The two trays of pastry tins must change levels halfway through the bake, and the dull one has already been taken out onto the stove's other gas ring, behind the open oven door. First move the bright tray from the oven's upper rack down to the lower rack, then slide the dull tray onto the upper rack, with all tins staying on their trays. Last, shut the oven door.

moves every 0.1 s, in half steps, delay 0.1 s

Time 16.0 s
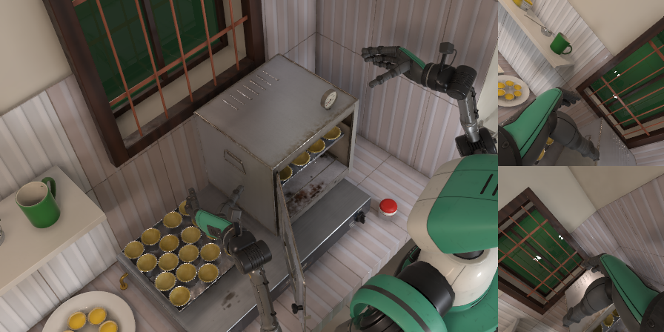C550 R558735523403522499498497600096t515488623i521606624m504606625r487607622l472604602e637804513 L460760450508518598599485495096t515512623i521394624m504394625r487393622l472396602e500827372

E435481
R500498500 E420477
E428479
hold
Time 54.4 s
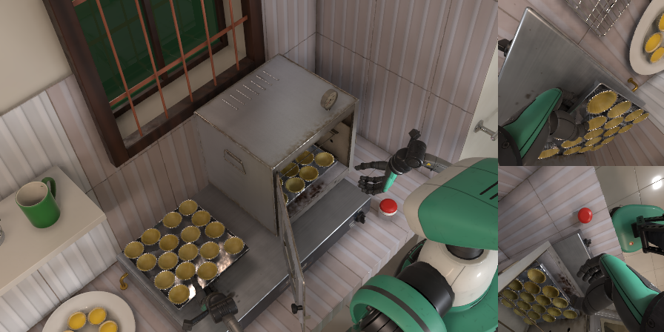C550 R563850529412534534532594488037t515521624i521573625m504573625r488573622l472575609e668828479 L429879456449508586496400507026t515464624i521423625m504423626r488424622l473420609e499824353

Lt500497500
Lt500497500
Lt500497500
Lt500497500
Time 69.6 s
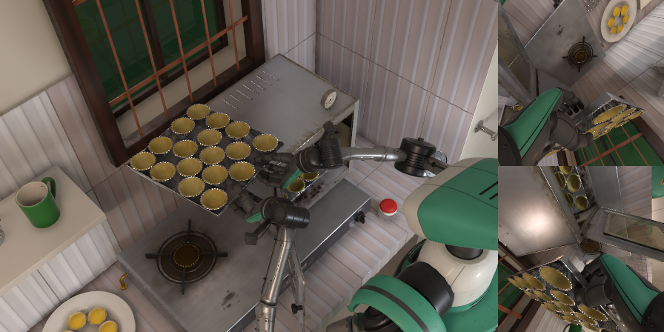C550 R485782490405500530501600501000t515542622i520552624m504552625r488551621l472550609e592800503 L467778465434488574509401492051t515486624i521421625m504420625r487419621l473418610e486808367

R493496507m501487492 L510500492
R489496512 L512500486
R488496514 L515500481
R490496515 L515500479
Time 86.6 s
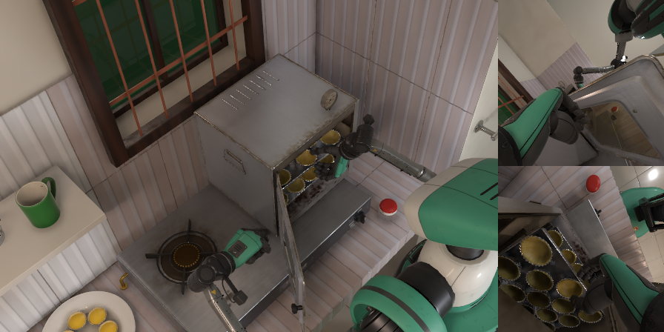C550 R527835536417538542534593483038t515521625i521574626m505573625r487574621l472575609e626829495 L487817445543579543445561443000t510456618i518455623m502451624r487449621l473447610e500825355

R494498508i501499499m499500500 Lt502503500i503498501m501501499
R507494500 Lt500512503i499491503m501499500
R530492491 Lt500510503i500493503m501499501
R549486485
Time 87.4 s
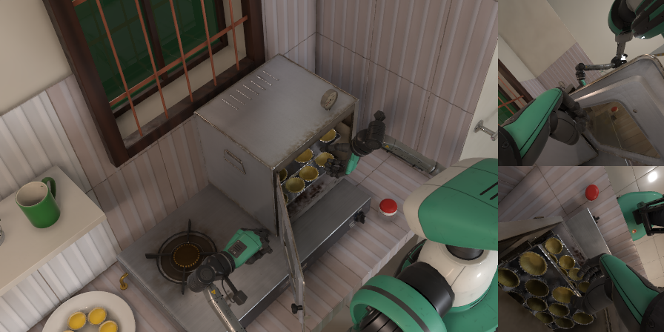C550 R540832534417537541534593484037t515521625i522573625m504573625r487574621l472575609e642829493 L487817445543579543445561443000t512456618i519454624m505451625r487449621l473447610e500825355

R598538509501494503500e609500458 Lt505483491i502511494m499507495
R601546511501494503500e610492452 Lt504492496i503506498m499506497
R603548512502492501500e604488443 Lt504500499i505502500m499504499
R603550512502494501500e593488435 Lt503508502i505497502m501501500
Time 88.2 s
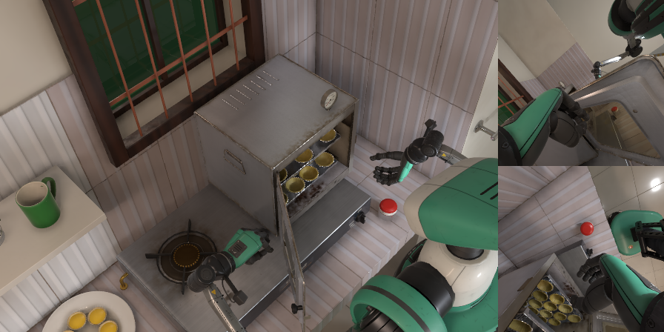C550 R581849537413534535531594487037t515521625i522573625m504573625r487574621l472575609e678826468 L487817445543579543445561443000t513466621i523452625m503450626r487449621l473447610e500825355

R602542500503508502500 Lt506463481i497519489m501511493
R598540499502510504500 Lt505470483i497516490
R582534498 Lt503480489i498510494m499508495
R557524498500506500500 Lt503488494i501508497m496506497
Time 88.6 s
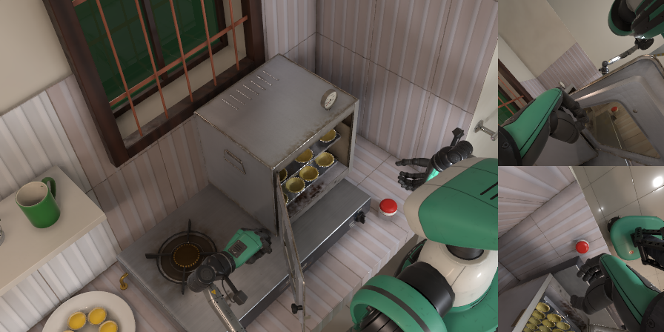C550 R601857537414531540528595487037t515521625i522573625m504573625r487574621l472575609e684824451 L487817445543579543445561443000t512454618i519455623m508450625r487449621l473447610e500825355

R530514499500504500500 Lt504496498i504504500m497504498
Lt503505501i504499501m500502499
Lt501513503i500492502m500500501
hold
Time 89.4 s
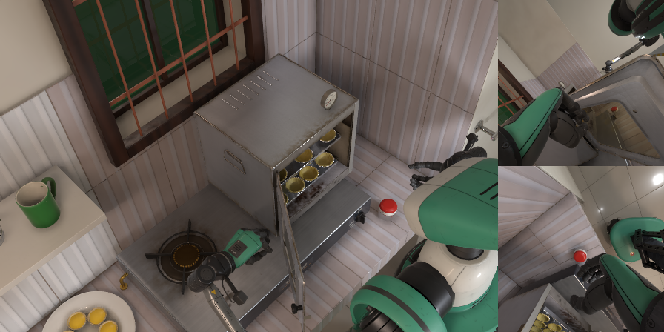C550 R607859536415531542528595486037t515521625i522573625m504573625r487574621l472575609e685824448 L487817445543579543445561443000t514462620i523454624m504451625r487449621l473447610e499824354

Lt504473486i496513493m501508495e467438446
L499500497501500498500t503485493i497507497m501506497e470436452
Lt502494497i501505498m500506498e472436459
Lt501501500i501500501m499505498e475436466
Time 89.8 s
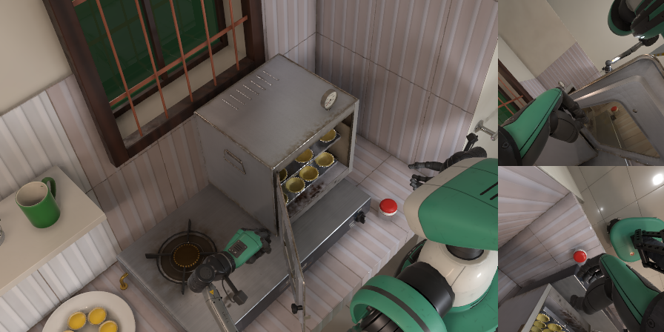C550 R607859536415531542528595486037t515521625i522573625m504573625r487574621l472575609e685824448 L487817445543579543445561443000t514453618i524457623m505448626r487449621l473447610e492811344

L500502500t499509502i499494502m500502499e478436473
Lt499512503i500492503m501500500e481440478
Le485444483
Le487450487
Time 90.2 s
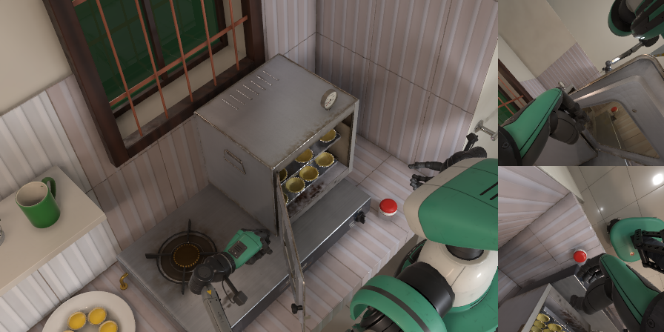C550 R607859536415531542528595486037t515521625i522573625m504573625r487574621l472575609e685824448 L487817446543579544445561443000t512461620i523452625m504450625r487449621l473447610e488799340

L498498499t501494498i499504499m500503499e488454492
Lt504476490i498514494m500507496e490456493
L498498499500498500500t506464481i497521489m500511494e492460494
Lt505473486i496513493m500509495e495464494
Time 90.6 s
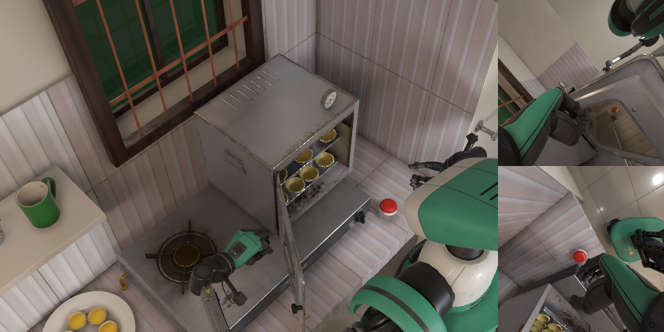C550 R607859536415531542528595486037t515521625i522573625m504573625r487574621l472575609e685824448 L487817445543579544445561443000t514456618i524456623m505451625r487449621l473447610e486790339

Lt503483492i497506497m499508496e495468497
Lt504492495i502504498m499507496e494470501
Lt503500499i502500500m502504497e496472499
Lt500508502i500494503m501502499e495476504
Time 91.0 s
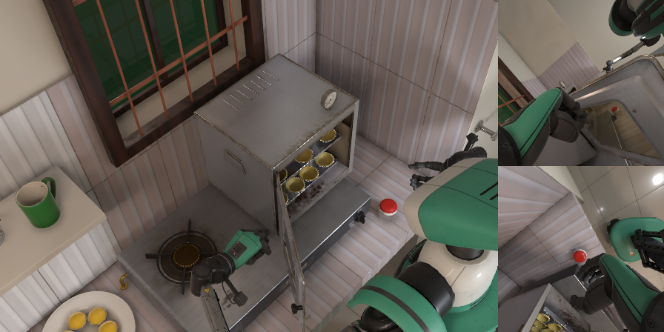C550 R607859536415531542528595486037t515521625i522573625m504573625r487574621l472575609e685824448 L487817446542579544445561443000t513454618i524457623m504450625r487449621l473447610e485784339

Lt500511504i500492503m500501500e495476504
Le496474502
Lt500506502i500498501e496474502
Lt502485494i498509496m501505497e496474502
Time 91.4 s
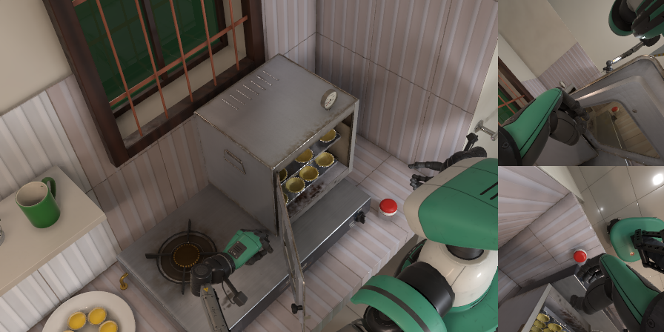C550 R607860536415531542528595486037t515521625i522573625m504573625r487574621l472575609e685824448 L487817446542579544445561443000t513464621i524449626m504451625r487449621l473447610e484779339

Lt505468485i497519491m501509495e495478507
Re502498501 Lt506465480i496520489m501510494e497476505
Re501498503 L501500498t504477488i499514493m501508496e497474505
L503500499t504486493i502510496m501506497
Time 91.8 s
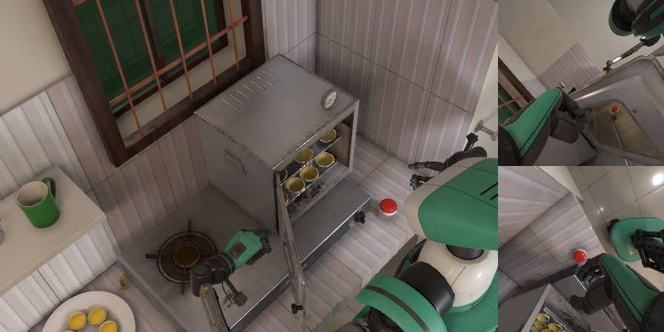C550 R607859536415531542528595486037t515521625i522573625m504573625r487574621l472575609e685824448 L487817446542579544445561443000t511455619i519454624m504451625r487449621l473447610e484774340

L509500501t503494496i503505498m500504498
L518500502501500498500t501502500i501500500m499502499
L528500505t499511503i499492503m499500500
L542500507
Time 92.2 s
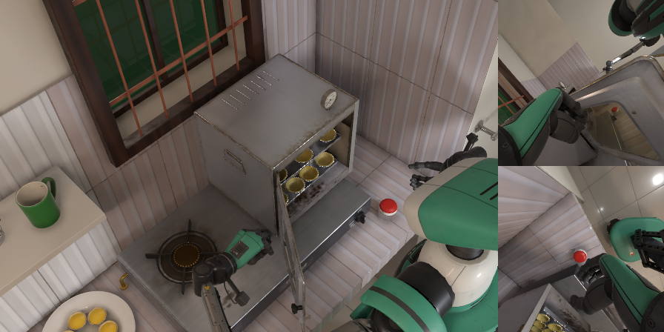C550 R607860536415531542528595486037t515521625i522573625m504573625r487574621l472575609e685824448 L489817446543579544445562443000t513457619i523454624m504451625r487449621l473447610e484773339

L554500510500498500500t500507502
L566500514500496500500t502488496i499507497m501503498
L576498516500494500500t505471487i497517492m501508496
L586498520502492501500t506465480i497520489m501510494
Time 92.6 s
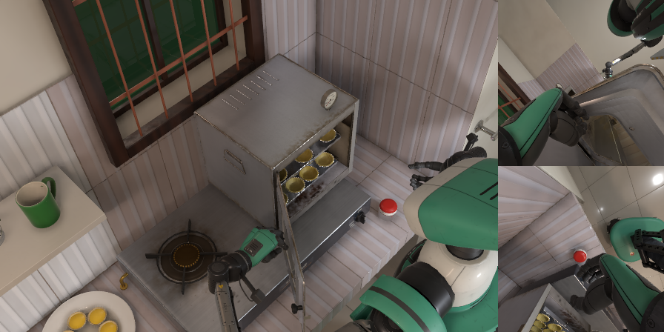C550 R607860536415531542528595486037t515521625i522573625m504573625r487574621l472575609e685824448 L501817448542579545446562442000t513459620i522454624m504452624r487449621l473447610e485774337

L591498526502488501500t505475486i499515492m501508495
L594500533501486498500t505484492i501511495m501506497
L594498540501486498500t504492496i503505498m501504498
L589498551500484500500t503500499i504501500m501502499
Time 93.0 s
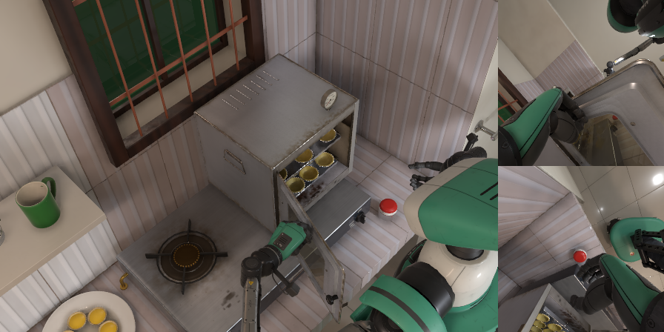C550 R607859536415531542528595486037t515521625i522573625m504573625r487574621l472575609e685824448 L519817454538579548451562438000t510456619i518453624m503451625r487449621l473447610e485774338

L585498560500482500500t502508502i504496502m501499501
L577500568500478500500t500510503i501495502
L572500571502476501500t500508502
L565500578502478501500t502490497i499507498m500504498
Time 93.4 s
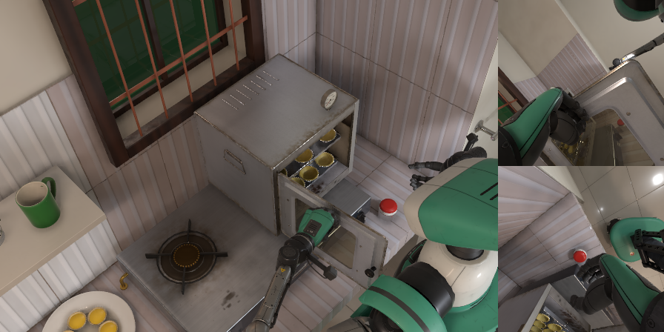C550 R607860536415531542528595486037t515521625i522573625m504573625r487574621l472575609e685824448 L535817466532579553460562432000t512464621i523450626m504450626r487449621l473447610e480773352

L559500584502480501500t505472487i497517492m501508495e482502618
L552500591500480500500t506464480i497520488m501511493
L545500594500480500500t505476487i499515492m501507496
L538500596502480501500t505484492i503510495m499506497
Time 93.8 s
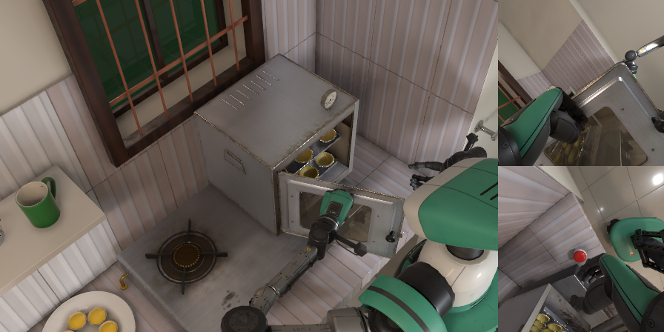C550 R607859536415531542528595486037t515521625i522573625m504573625r487574621l472575609e685824448 L547817483525579557469562427000t511456618i518453624m507450625r487449621l473447610e478772376

L531500596502478501500t503493496i503506498m497504498
L523498598502474501500t502501500i500500501m500502499e529502610
L515498598502470501500t501510503i499492503m501500500e537500605
L509498593502466501500t500511503i500493502e541502596
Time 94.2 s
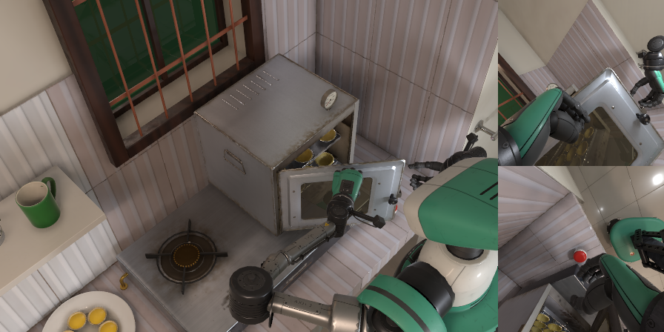C550 R607860536415531542528595486037t515521625i522573625m504573625r487574621l472575609e685824448 L552817502515579560481562424000t512456618i523455624m503450625r487449621l473447610e483773398

L502500589500466500500e543504585
L495498581502468501500t501499500i500501500m500502499e542502573
L491498576502472501500t504479493i498512496m500506497e542508563
Re497504498 L488498567502478501500t506465483i497520490m501510494e537508552
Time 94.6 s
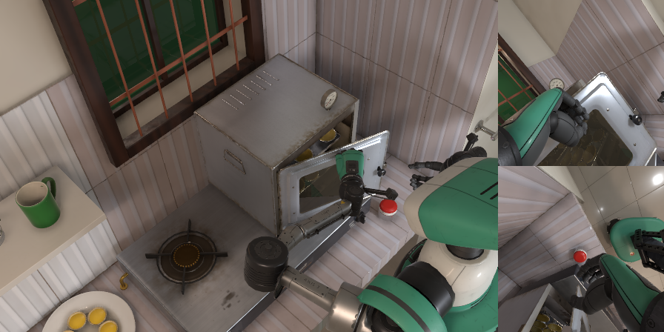C550 R607860536415531542528595486037t515521625i522573625m504573625r487574621l472575609e685823448 L552817519502579562498562421000t513463620i523451625m504451625r487449621l473447610e492774413

L487498559500482500500t506468482i496518489m501510494
L486500549502486501500t504478487i498514492m501508495
L488496543502488501500t504486492i501510495m499507496
L487498533502490501500t503494496i502506498m498505498
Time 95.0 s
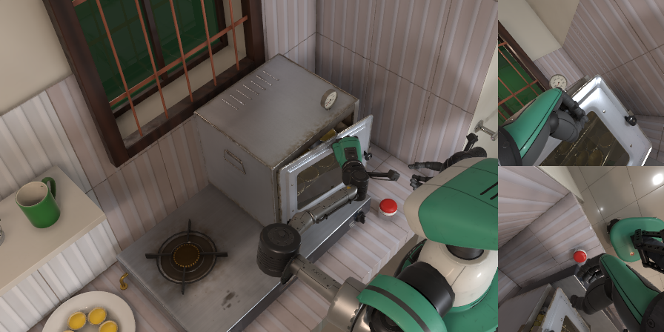C550 R607860536415531542528595486037t515521625i522573625m504573625r487574621l472575609e685824448 L550817530495579562507562422000t511454618i519454624m505449625r487449621l473447610e498775420

L490498525500492500500t501502500i501500501m500503499
L492500519500494500500t499512503i499493503m501500500
L493498517500496500500t499512503i500494502m501499500
L493500514500496500500e509494508
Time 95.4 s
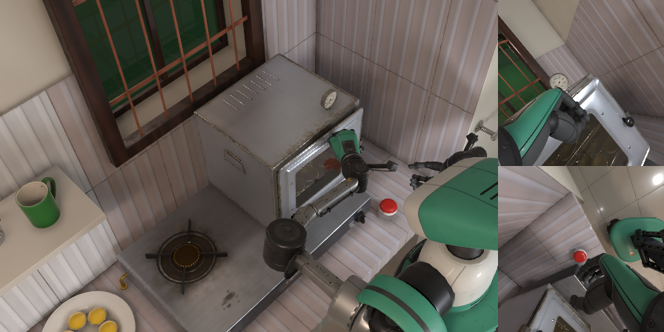C550 R607860536415531542528595486037t515521625i522573625m504573625r487574621l472575609e685824448 L547817535492579561511562422000t513459619i523451625m504451625r487449621l473447610e500776423

L495498511t501499500i499502499m500501500
L501500503t503479492i498512495m500506497
L507498493t506465483i497520490m501510495
L512498482t506468482i496517490m501510494
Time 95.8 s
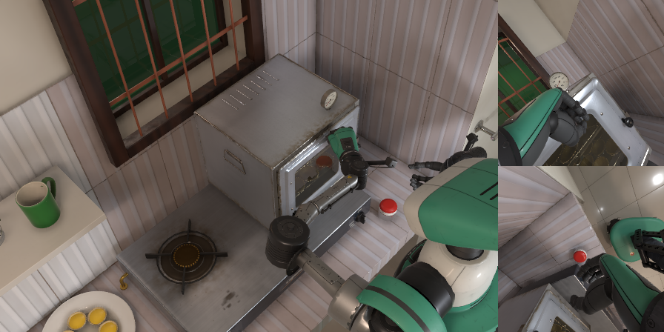C550 R607860536415531542528595486037t515521625i522573625m504573625r487574621l472575609e685824448 L547816537491579561512562422000t513456618i524455624m504452624r487449621l473447610e501775423

L515496471t505476486i497513493m501509495
L511492456502502501500t504489494i502502499m499501498r499493502l498493501
L502486441502506501500t502516503i504476506m499483502r500483502l497483502
L485476427502510501500t501536505i504463505m500467502r500473501l499473501e451478444
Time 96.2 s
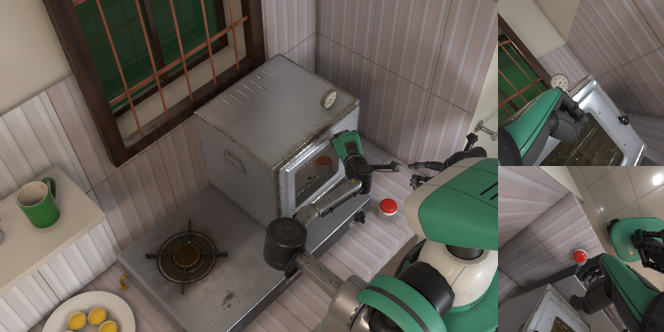C550 R607860537415531542528595486037t515521625i522573625m504573625r487574621l472575609e685824448 L550815530491578562511562423000t512453618i522453624m503448625r487445622l471443610e497775419

L469470418501512498500t500538505i502467503m500470501r501473499l501477499e443472424
L457466415501514498500t500527502i499480500m500482499l501485498e438472407
L451466416501514498500t501511500i498490498m501494498l502491498e444474398
L454468425503514499500r500497499e454474401
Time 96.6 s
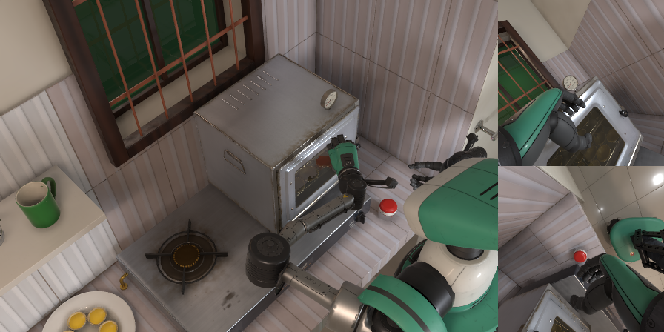C550 R607859536415531542528595486037t515521625i522573625m504573625r487574621l472575609e685824448 L543809514496577564505564423062t513492623i524415629m504415626r488416622l471416610e486769402

L464476436500512500500e468480415
L474482456500508500500t501500501i499501499
L483486472
L492494487500502500500t501499501i499501499
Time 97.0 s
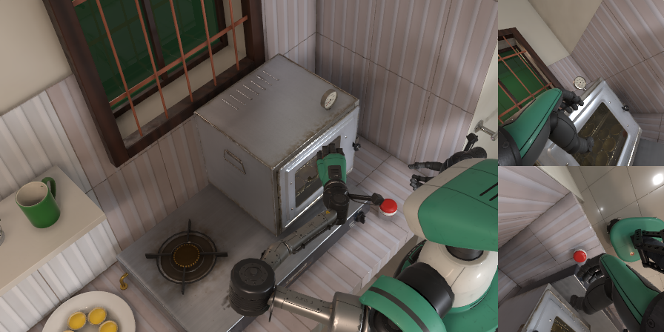C550 R607859536415531542528595486037t515521625i522573625m504573625r487574621l472575609e685824448 L537804503501576565500565424065t514494623i522413627m504415625r488414621l473412609e481767389

Lt501498501i499501499
hold
hold
hold
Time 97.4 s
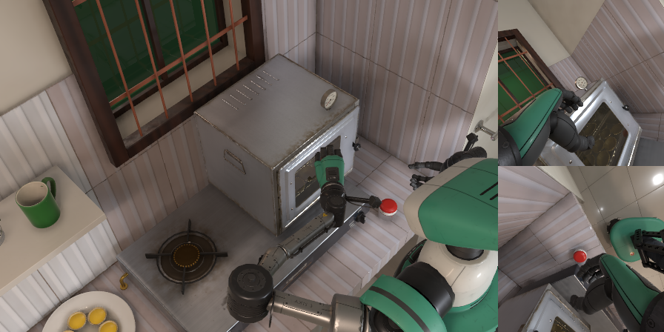C550 R607860536415531542528595486037t515521625i522573625m504573625r487574621l472575609e685824448 L536804502501576565499565424062t515492625i521415626m504415625r488414621l473412609e480767388

hold
hold
hold
hold
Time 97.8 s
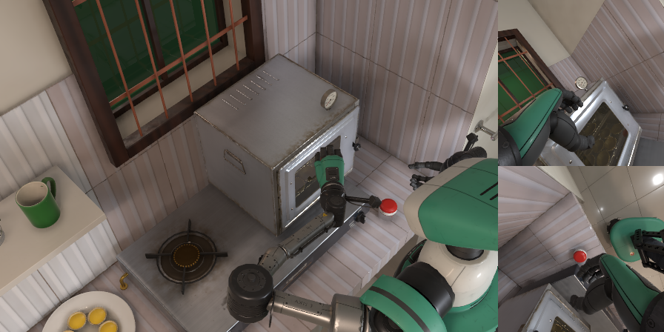C550 R607860536415531542528595486037t515521625i522573625m504573625r487574621l472575609e685824448 L536804502501576565499565424062t515492625i521415626m504415625r488414621l473412609e480767388

hold
hold
hold
hold
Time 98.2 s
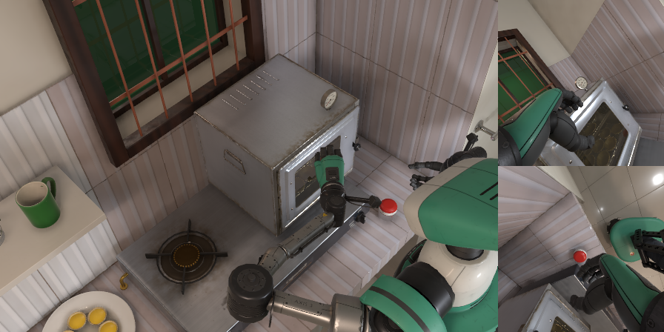C550 R607860536415531542528595486037t515521625i522573625m504573625r487574621l472575609e685824448 L536804502501576565499565424062t515492625i521415626m504415625r488414621l473412609e480767388

done
